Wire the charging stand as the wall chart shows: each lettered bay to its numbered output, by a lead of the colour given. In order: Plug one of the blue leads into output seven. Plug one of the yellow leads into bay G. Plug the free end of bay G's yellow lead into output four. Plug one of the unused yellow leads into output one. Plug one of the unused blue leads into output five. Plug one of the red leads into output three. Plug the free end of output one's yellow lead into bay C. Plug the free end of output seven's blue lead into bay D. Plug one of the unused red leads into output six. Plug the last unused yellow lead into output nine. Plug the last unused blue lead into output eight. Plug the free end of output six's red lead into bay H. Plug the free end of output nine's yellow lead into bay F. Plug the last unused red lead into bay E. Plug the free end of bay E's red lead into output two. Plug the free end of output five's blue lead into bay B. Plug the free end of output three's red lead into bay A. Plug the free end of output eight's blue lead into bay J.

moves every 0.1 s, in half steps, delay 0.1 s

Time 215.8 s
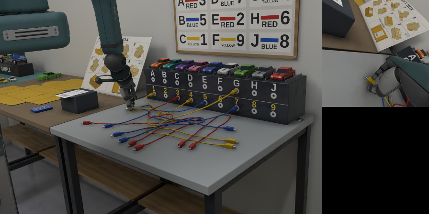C516 R463598593513599498518500598007t515530624i516562624m506543574e448460545

Ri499505501
Rt500503501i499500501
Rt500504501i500498501
hold
Rt501506500i501495500
Rt501508499i501493500
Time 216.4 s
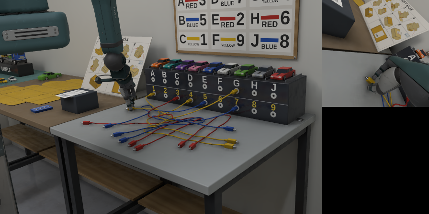C516 R463598593513599498518500598006t515532625i515562626m506543574e448460545

Rt501509499i501493500
Rt500509499i500493500
Rt500506498i500496498
Rt501510497i501492497m500500497
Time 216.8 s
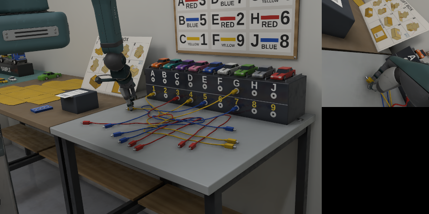C516 R463597593513599498518500598001t515535626i516557627m506543574e448459545

hold
R500508497499502502500t501509497m500500497
R502508497501518513500m500500497
R505508496506534523500
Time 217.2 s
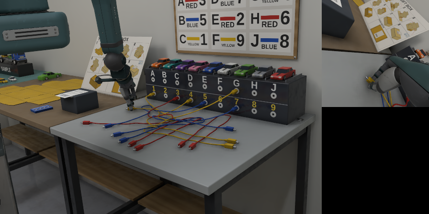C516 R463597593512599498518500598000t514535625i516557626m506543571e448460545

R506508495509542529500m500500497
R506508495509544529500
R507508493512544528500t503509497i501493497m500500497
R506508492515544528500
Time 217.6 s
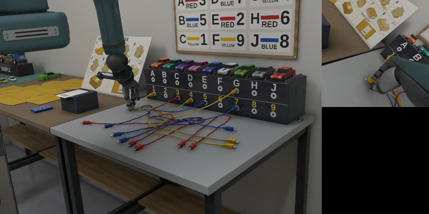C516 R463598593495600503543500590000t513535625i516557626m506544568e449460544

R504508491519544528500t504509498m500500497
R504508491520542527500
R503510492524542524500
R501510491529540525500
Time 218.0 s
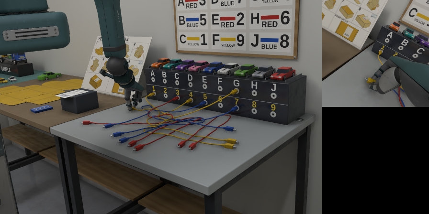C516 R463598592479596519568500573000t513536624i516558626m506544565e451462544

R501512491532538525500
R501514491534536524500
R499514492537532524500t502507498m500501499
R499516492541530522500
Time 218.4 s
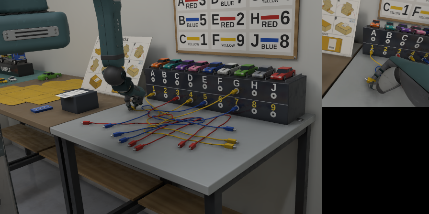C516 R464598592472582549587500550000t514537624i516559626m506544565e452467544

R500516493542526520500
R501514491542522517500t499506498
R502512494528514512500
hold
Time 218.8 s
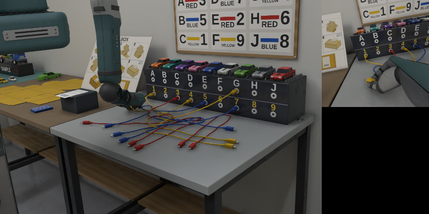C516 R463598592473561574594499535000t516537624i516559626m507545564e453479544

Rt497507498
hold
R501504498t497509497i502488496m500500501
R501492498500500500500t498517494i504480493
R498478496t499525489i505472487
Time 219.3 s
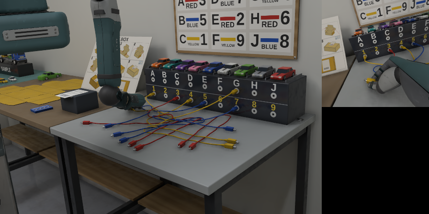C516 R463598592473559576594500534000t516537624i516559626m507545564e453482543

R491464489t501526489m500500499
R482456480500498500500t504519493i501480492m500500498
R470460469500496500500t508514496i501485494
R465468463t510517495i501483493
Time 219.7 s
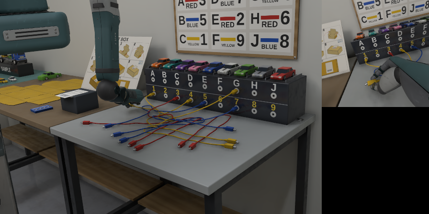C516 R462592589472559576594500534000t507538623i518556625m507545564e452476544

R474482474t510520493i502480491
R487494491502498501500t509523491i503478490
Rt507525490
hold
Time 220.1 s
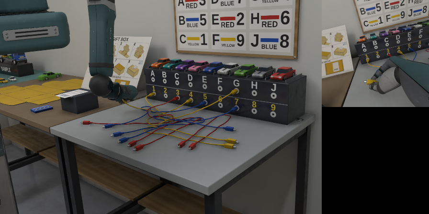C516 R457588584471559576593500536000t511536624i516556626m507545563e451472545

Ri502477489
hold
hold
R516488501494510515500t508524490
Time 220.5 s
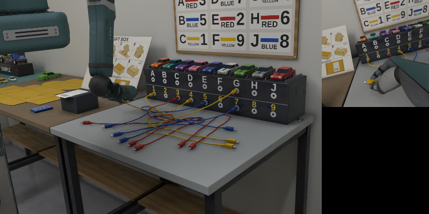C516 R457588584471559576593500536000t511537624i518556626m507545563e451472545

R530474502487520532500
R538466502484526540500t509526490i502476489
R539466500485528538500t509527489i503475488
R540468502485530538500
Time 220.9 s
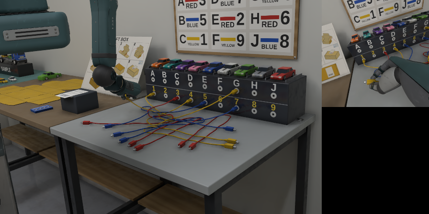C516 R461584585469558575595519524000t511537624i518556626m507545563e453462543

R540470502484530537500
R543472501483532535500
R544476499484532533500
R546478501484534533500
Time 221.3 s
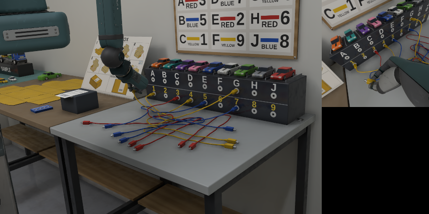C516 R469578585470558576589545500000t513536624i516556626m507545563e455448539

R548482502483536532500
R548486502483536532500
R548490502484536530500
R549492503483538527500
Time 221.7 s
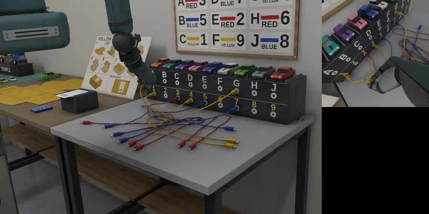C516 R478574586476560576573563473000t514536625i516556626m507545563e458440534

R549496503483538527500
R549496503482538526500
R548498505480538525500
R549500507480540525500
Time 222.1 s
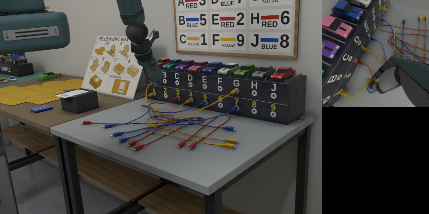C516 R488573586485566574549570448000t515536625i516556626m507545563e460439531

R548502512479540522500
R546506518482534519500
R544508521485528514500
R537512524491516509500t504527488
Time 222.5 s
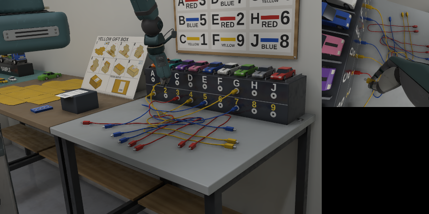C516 R498574589493574567521567429000t515536625i516556626m507545563e464444532

R529512525496506502500
R516508516
hold
hold
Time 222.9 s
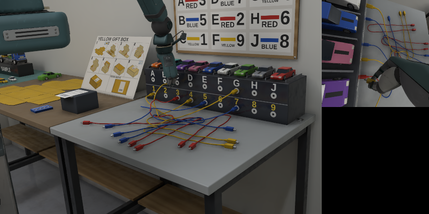C516 R504576593495576564513564425000t514536625i516557626m507545563e466451533

hold
hold
hold
hold
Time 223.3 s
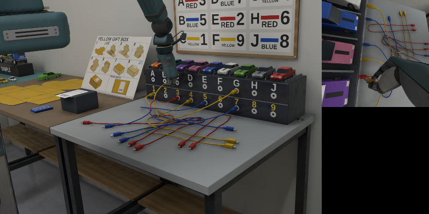C516 R504576593495576565514565425000t514536624i516557626m507545563e466451533

R502500501506490495500
R504502501510480490500
R504502501512476486500t503527488
R503502500513474485500
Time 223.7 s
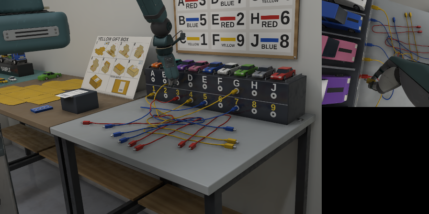C516 R505576594493573568523567430000t514536624i516557626m507545563e466450533

R503502500513474485500
R504502501511476484500
R504502501507486490500
hold
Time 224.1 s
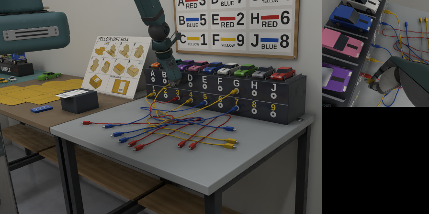C516 R505576594489569572540569440000t514536624i516557626m507545563e467449532

R500500500
hold
hold
R503500502503502500500
R505500506503504500500
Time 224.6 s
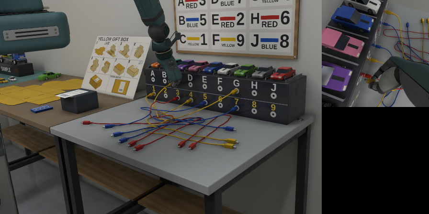C516 R505577594488568572542569441000t514536624i516557626m507545563e467449532

R507500507
R507500507499502502500
R507498507497506505500
R506498509493512510500
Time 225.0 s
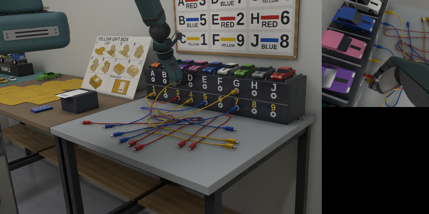C516 R507577595489568572541569441000t514536624i516557626m507545563e467450532

R504498508
hold
hold
R500500503t504523491i504477490
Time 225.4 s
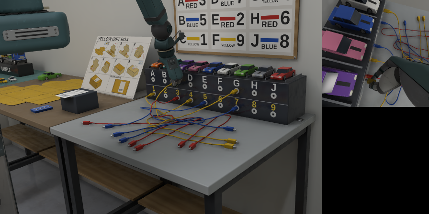C516 R507577596490570571535569437000t512537624i516557626m507545563e467451532

R499502502501500498500t503518494i503482493
R499504502510500492500t503514495i502485494
R498504499520498485500t503512496i501488495
R500504497525498481500t503510497i502490497
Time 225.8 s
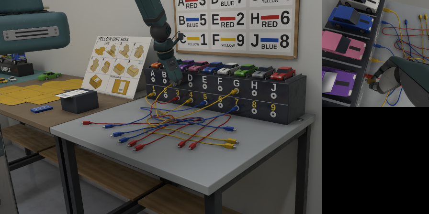C516 R507577596493567574537571440000t512537624i516558626m507545563e467451532

R500504497525500481500t503508498i502491497
R498504499525500481500t502507498i502491497
R497504498524500483500i501492497m500500501
R498502499515500489500t501506498i501492498m500500502
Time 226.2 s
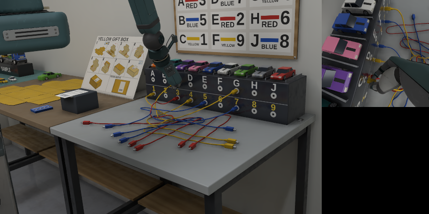C516 R507577596500553585547575453000t513536624i516559626m507545563e467450532

R500500500506500495500i501493498
Rm500500502
Rt500505499
Rt500508498i501490497m500499502
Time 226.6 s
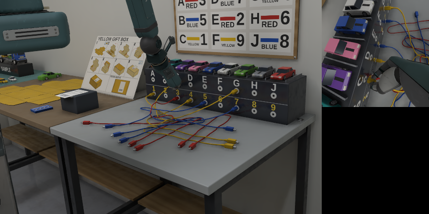C516 R507577596502549587550575457000t514536624i516559626m507545565e467451532

Rt502518493i503480492
R502498501499500502500t504529487i506469485
R503496502493500507500t505534483i507465481m500501498
R504492505485500511500
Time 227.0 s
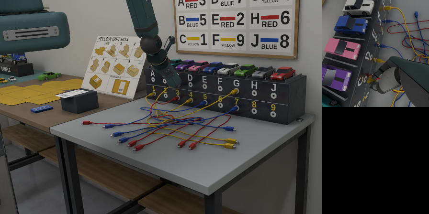C516 R507577596501550587549575456000t513538624i516558626m507544567e467451532

R504490508481500513500m500500497
R506490509482502515500m500500498
R506490512484508516500t506532484
R508490516486514517500
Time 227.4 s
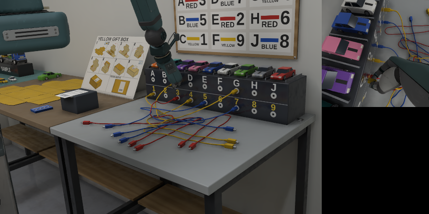C516 R507576596497560580541573446000t512539623i516558626m507544564e467449532

R509492519490514515500
R509494521493512510500
R511496520495508507500
R511494520497506505500
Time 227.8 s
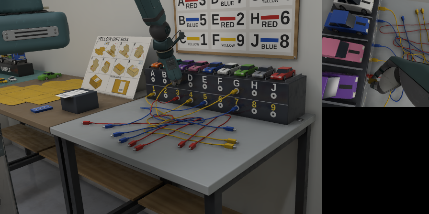C516 R508576597498566575530572438000t510540623i516559626m507545563e467450532

Rt510529486
hold
hold
hold
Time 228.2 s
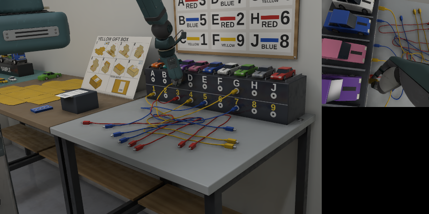C516 R509576598498567574526572435000t508541622i516560626m507545563e467452533

R499498504501500498500t511526488i506466482
R497502498t512524489i506467484
R497502498t511524490i505468485
R498500499500500500500t510523490i505469485
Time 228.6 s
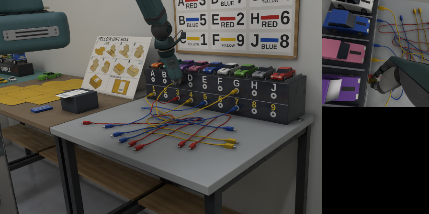C516 R509576598499567574526572435000t510540623i516559626m507545563e467451533

R497500500t510524490i505471486
hold
Rt510524490
Rt510524490
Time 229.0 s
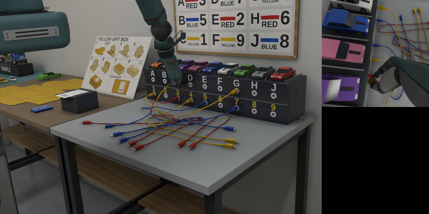C516 R509576598499567574526572435000t511539623i516558626m507545563e467451533

Rt508518493i504478491
R500500503t503506498i501492498
R502500504t500499500i500501500
Rt500497500i500503500
R501498498t501495500i500504499
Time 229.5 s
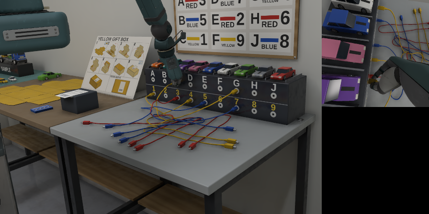C516 R509576598499567574526572436000t510538623i515560627m507545563e467451533

R501488478500502500500t503490501i500507499m500500502
R503476453501502498500t504492501i500506499m500499507
R507478434500488493500i500503500m500499505
R513488426499470484500t502499500i499499500
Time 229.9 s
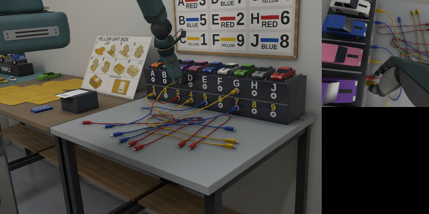C516 R509574594500567574526572436011t512530624i516566625m507544566e467447531

R516498428498454479500t501500500m500499504
R518502432496446475500t501500500i500498500
R519502435492444473500
R523500436491446471500m499500502
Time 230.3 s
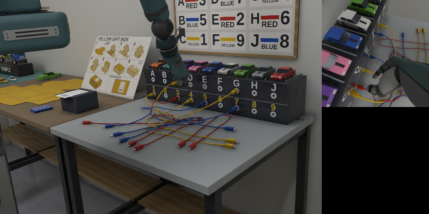C516 R512572580488569572552566446011t514528624i515566626m507542571e472441524

R526500438490446473500m499501502
R530502440486448471500
R533500443486448471500
R536498445485448470500
